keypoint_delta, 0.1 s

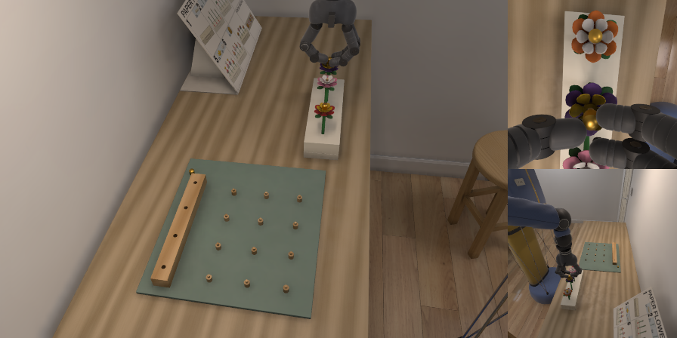R 160 631 1003, 2 100 -1, 98 -2 -17, 4, tips 0 -16 159, 15 12 160, -15 9 159. Base. Camera 817, -4 71 70, 100 6 0

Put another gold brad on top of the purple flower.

R500505500504499500495499502t500501499i500497498m500500500
